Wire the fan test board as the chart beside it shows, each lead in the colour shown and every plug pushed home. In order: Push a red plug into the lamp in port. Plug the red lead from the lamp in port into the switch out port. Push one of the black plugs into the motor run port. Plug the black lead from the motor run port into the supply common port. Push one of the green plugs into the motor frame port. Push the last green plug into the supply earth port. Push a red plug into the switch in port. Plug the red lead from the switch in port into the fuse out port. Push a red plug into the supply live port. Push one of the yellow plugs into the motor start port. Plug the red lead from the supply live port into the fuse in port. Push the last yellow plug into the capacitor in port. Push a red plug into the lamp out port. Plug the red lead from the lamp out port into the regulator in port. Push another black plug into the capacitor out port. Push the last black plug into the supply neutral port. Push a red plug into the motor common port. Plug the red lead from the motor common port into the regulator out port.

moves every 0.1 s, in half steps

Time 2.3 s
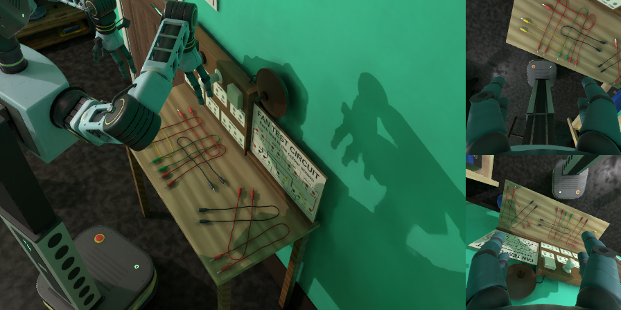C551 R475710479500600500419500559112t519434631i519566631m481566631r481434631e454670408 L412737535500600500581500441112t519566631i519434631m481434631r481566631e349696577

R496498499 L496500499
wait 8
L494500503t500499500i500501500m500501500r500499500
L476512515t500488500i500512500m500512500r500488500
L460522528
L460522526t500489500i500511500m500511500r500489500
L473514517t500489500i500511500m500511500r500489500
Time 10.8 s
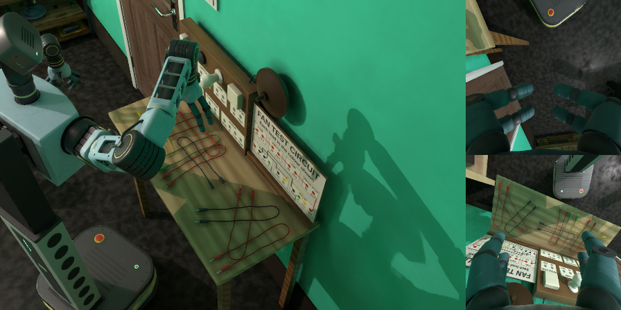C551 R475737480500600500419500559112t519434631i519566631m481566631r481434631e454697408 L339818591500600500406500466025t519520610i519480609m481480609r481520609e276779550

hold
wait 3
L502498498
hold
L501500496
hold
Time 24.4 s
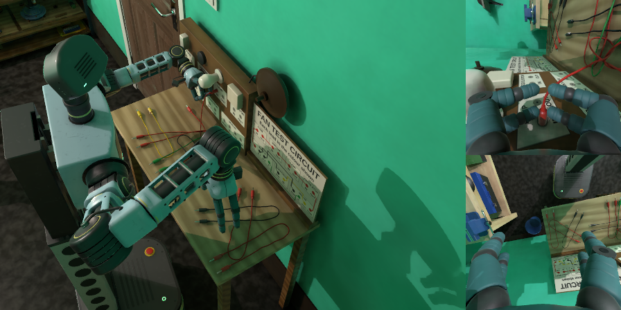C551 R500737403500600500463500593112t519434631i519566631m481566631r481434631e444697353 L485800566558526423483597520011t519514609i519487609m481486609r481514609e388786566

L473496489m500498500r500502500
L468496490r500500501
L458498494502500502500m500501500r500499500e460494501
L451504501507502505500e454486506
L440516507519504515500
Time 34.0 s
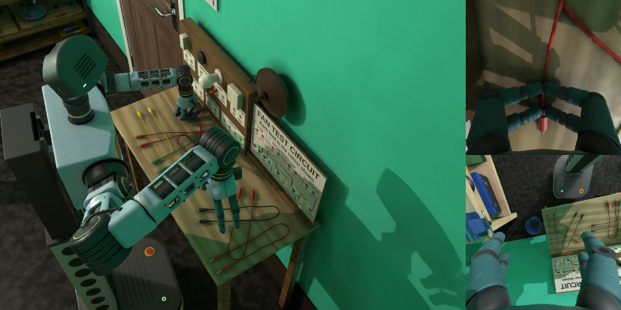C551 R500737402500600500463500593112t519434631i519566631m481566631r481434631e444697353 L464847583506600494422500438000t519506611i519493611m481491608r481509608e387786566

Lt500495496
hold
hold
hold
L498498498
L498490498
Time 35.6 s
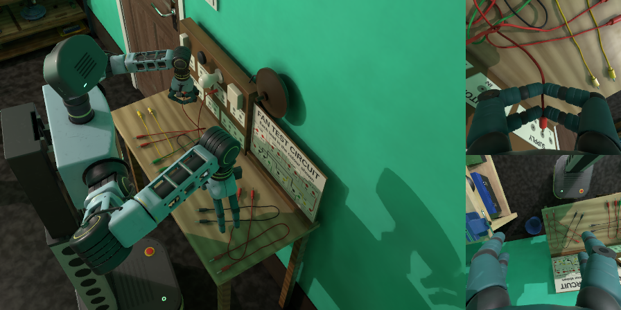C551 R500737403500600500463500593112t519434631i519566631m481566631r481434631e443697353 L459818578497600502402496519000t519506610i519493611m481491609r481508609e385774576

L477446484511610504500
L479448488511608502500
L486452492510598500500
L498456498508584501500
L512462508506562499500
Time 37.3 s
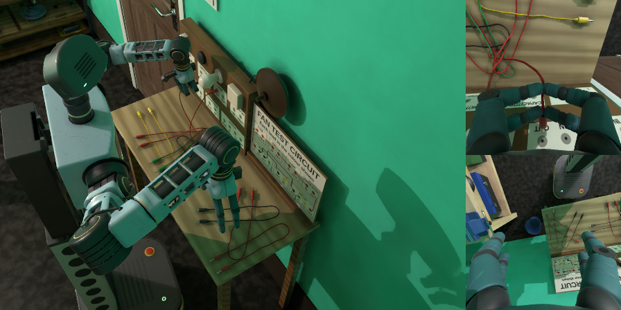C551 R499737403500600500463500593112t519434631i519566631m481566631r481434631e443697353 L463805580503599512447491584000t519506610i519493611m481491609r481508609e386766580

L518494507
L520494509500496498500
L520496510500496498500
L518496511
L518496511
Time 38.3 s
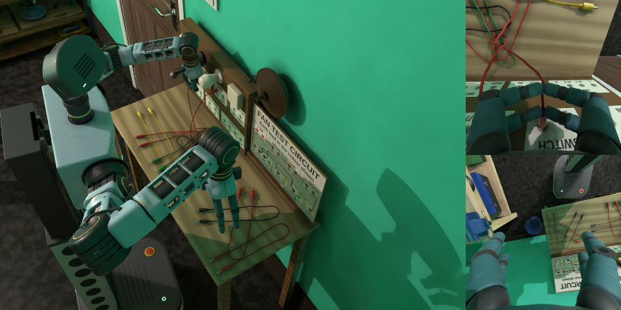C551 R499737402500600500463500593112t519434631i519566631m481566631r481434631e443697353 L470803584503599512445492583000t519506610i519493611m481491609r481508609e395768579

L516498511
hold
hold
hold
hold
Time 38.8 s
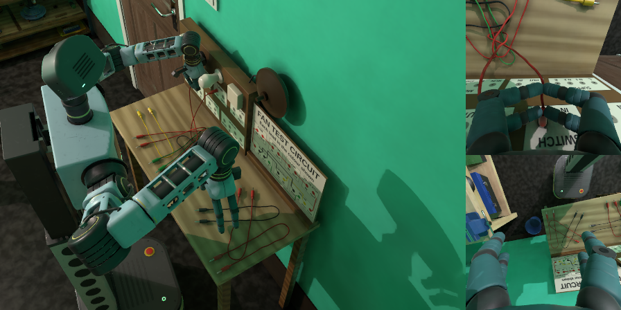C551 R499737402500600500463500593112t519434631i519566631m481566631r481434631e444697353 L472803585503599512445492583000t519505610i519493611m481491609r481508609e397768578

Lt500497497i500505496m500502498r500498498
L503500504t500504498i500498497m500497499r500504499
L500500502t500512499i500490498m500491500r500510500e497488507
L495500497t500513500i500487500m500489501r500511501e493486507
L486500492t500511500i500489500m500490501r500510501e487484508
L479496486t500505500m500495500r500505501
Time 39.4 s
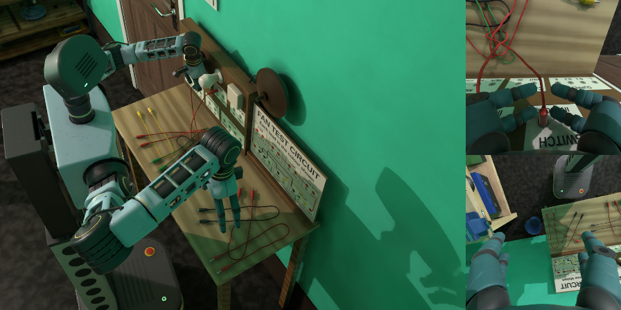C551 R500737403499600500463500593112t519434631i519566631m481566631r481434631e444697353 L472803585503599512445492583019t519518609i519483609m481482609r481518609e396766579

L472490483m500498500r500502500
L470486479
L464482472
L456478461498502502500e461474511
L442480448498506502500e446454516
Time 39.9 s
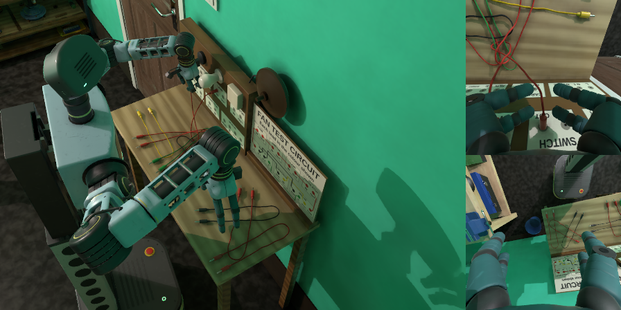C551 R500737403500600500463500593112t519434631i519566631m481566631r481434631e443697353 L466801581503599512445492583023t519520609i519480609m481480609r481520609e390763581

L428490432498510502500e435448514
L427504416496518503500
L440520405494528503500
L471534400493542505500
L505548397493554505500
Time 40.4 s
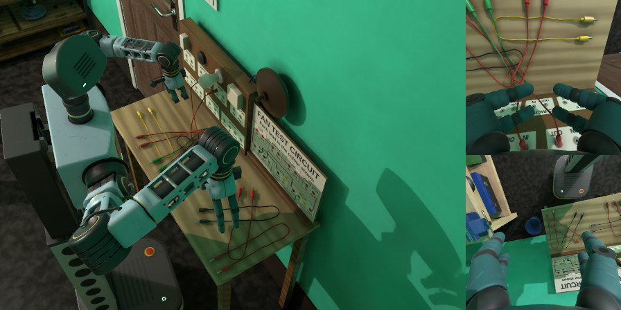C551 R499737403500600500463500593112t519434631i519566631m481566631r481434631e443697353 L454802565504599511458492590023t519520609i519480609m481480609r481520609e380756583

L536556398493564507500
L554562398493572507500
L565564401493574507500
L571564399495576507500
L573566399497576507500
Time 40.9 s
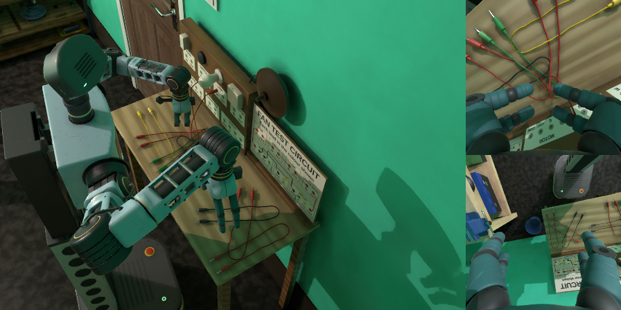C551 R500737403500600500463500593112t519434631i519566631m481566631r481434631e443697353 L464814545502600505504495600023t519520609i519480609m481480609r481520609e396772576

L575566399497576507500
L579566400499576508500
L581566402499576508500
L586564405501576508500
L591564410501574506500
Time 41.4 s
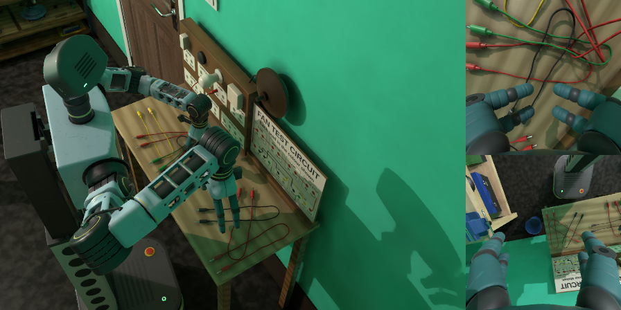C551 R500737403500600500463500593112t519434631i519566631m481566631r481434631e443697353 L480828524497600504555498584023t519520609i519480609m481480609r481520609e417780563

L589560418501566504500
L580556428501558504500
L563548444502544502500
L543540459502530500500
L526528477
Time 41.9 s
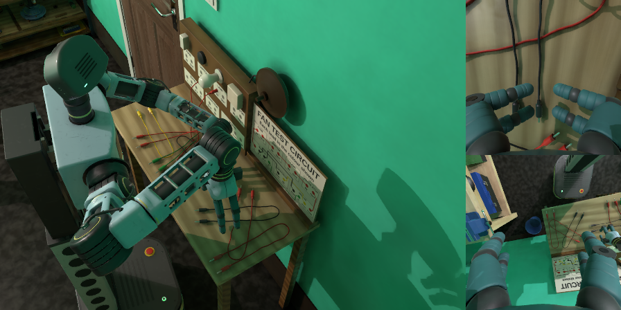C551 R500737402500600500463500593112t519434631i519566631m481566631r481434631e443697353 L494839510494600508582500557023t519520609i519480609m481480609r481520609e433780548

L514518487
L505510495
hold
hold
hold
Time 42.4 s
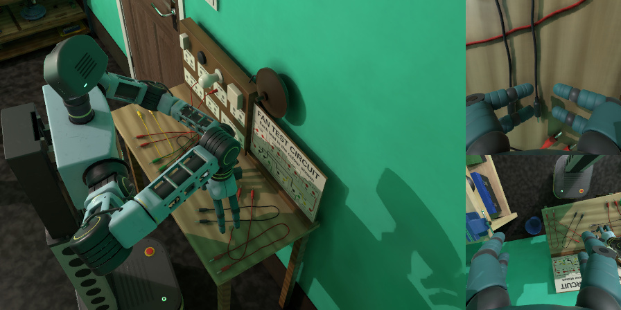C551 R500737402500600500463500593112t519434631i519566631m481566631r481434631e443697353 L497842508495600508583500555023t519520609i519480609m481480609r481520609e435780545

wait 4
L496498503
hold
hold
hold
L490508500500508500500m500501500
L484516499498514500500t500498499i500503499m500503499r500497499
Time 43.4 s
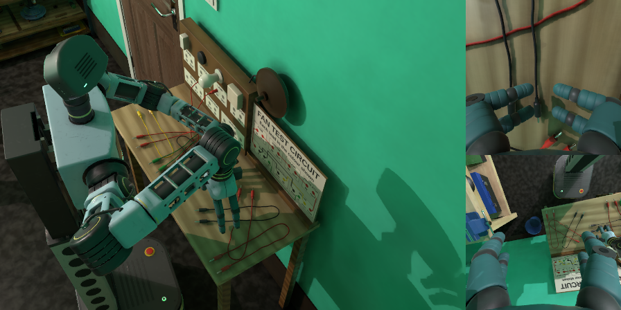C551 R500737402500600500463500593112t519434631i519566631m481566631r481434631e443697353 L496842508496600508584500554023t519520609i519480609m481480609r481520609e434780546

L482526499498516500500t500499500i500500501m500501500r500499500
L484530501498514500500t500498499i500503499m500503499r500497499
L488528500500508500500t500500501i500500501m500500501r500500501
L492522499t500498499i500503499m500503499r500497499
L496512501t500499500i500500501m500500501r500500501
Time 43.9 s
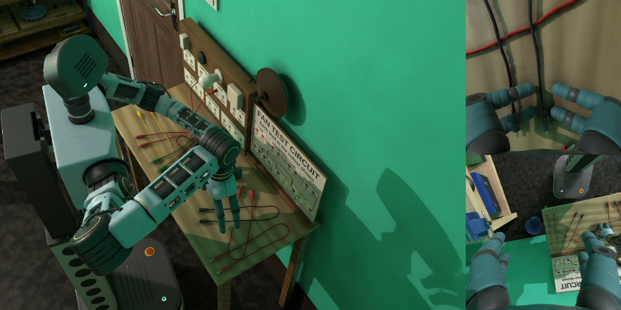C551 R500737402500600500463500593112t519434631i519566631m481566631r481434631e443697353 L494847508496600507588500547020t519518609i519482609m481482609r481518609e433782546

L498506500
Lm500499501
hold
hold
Lt500496500i500505499m500504501r500496501
Li500505500
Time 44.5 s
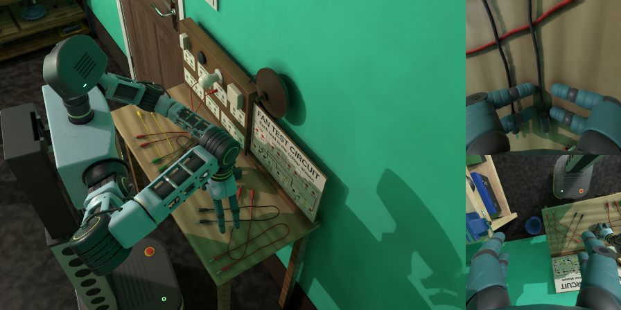C551 R500737402500600500463500593112t519434631i519566631m481566631r481434631e443697353 L494847508496600507588500547018t519517609i519483609m481483608r481517608e432782546

Lt500496501i500505500r500496501
Lt500496500i500505500m500504501r500496501
Lt500495500i500505500m500504501r500496501
Lt500495500i500505500m500504501r500496501
Lt500495500i500505500m500504501r500496501
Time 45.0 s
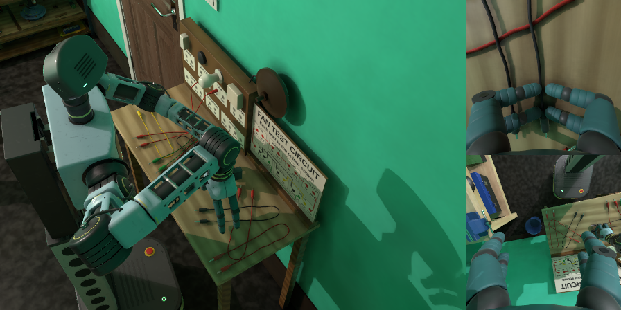C551 R500737402500600500463500593112t519434631i519566631m481566631r481434631e443697353 L494848508496600507588500547003t519509609i519491609m481490608r481510608e432782546

Lt500495500i500505500m500499501r500501501
Lt500495500i500505500m500498501r500502501
Lt500495500i500505500
Lt500494499i500506499
Lt500498498i500503498m500499501r500501501
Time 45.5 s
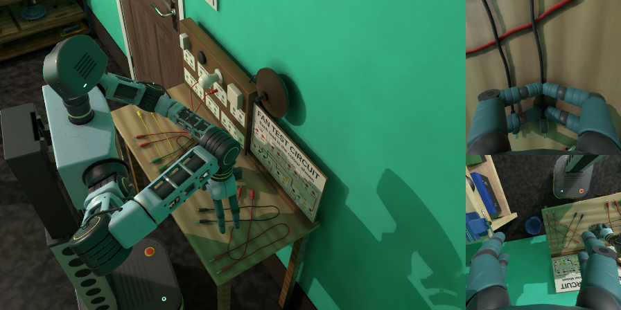C551 R500737402500600500463500593112t519434631i519566631m481566631r481434631e443697353 L494848508496600507588500547000t519505611i519494611m481490608r481510608e432782546

Lt500497497i500505496m500503499r500497499
Lt500496496i500506495m500504499r500496499
hold
Lm500503499r500497499
Li500506496
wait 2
L498496500
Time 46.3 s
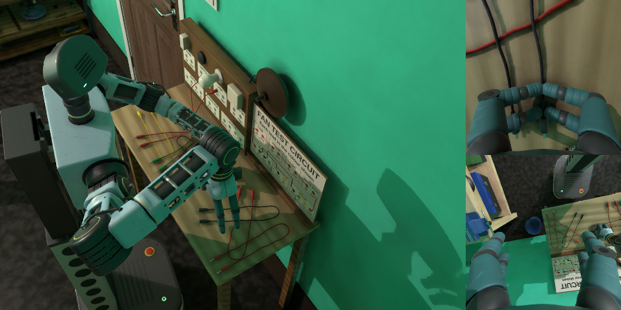C551 R500737402500600500463500593112t519434631i519566631m481566631r481434631e443697353 L494848508496600507588500547000t519505610i519494610m481491608r481509608e432782546

L496488503
L493474505500496500500
L488458510500488500500
L471444522500470500500
L456436537500450500500
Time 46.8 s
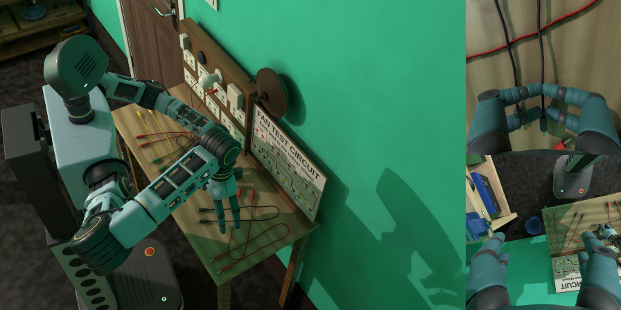C551 R500737402500600500463500593112t519434631i519566631m481566631r481434631e443697353 L492842509496600507585500553000t519505610i519494610m481491608r481509608e431781549

L440434552502428498500
L428434564503410495500
L422432573509398492500
L423434579513394492500e432486563
L432442582519394490500e447464567
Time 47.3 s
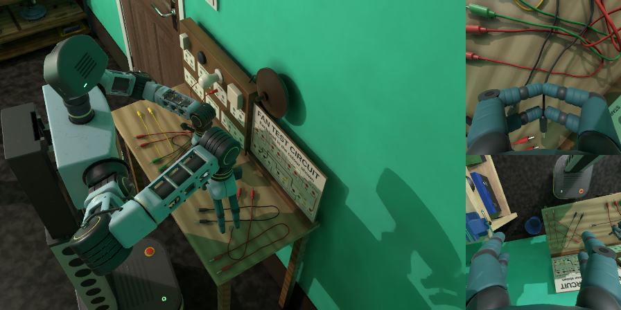C551 R500737402500600500463500593112t519434631i519566631m481566631r481434631e443698353 L479829522497600508541494591000t519505610i519494610m481491608r481509608e419781561

L442456584526396489500e463448564
L459484587537400491500e482456544
L476514590546408494500e504466524
L499540592552418496500e526484499
L518554588553432500500
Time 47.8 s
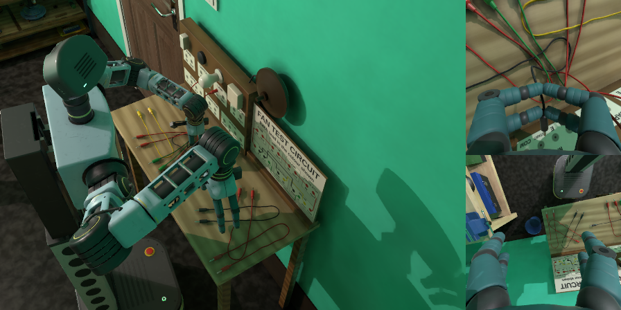C551 R499737403500600500463500593112t519434631i519566631m481566631r481434631e443698353 L473826540492595529475470592000t519505610i519494610m481491608r481509608e415774569

L531552580545448504500
L539542568533464504500
L538524550521478502500
L533512535
L522504520
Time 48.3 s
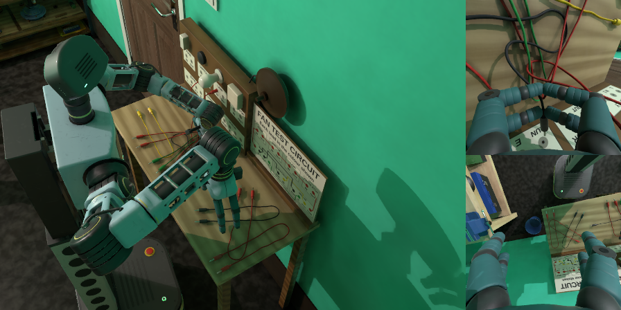C551 R500737402500600500463500593112t519434631i519566631m481566631r481434631e443698353 L480834553480587546454450574000t519505610i519494610m481491608r481509608e424774563

L512500512
L505500505
hold
hold
hold
L500500502500504502500
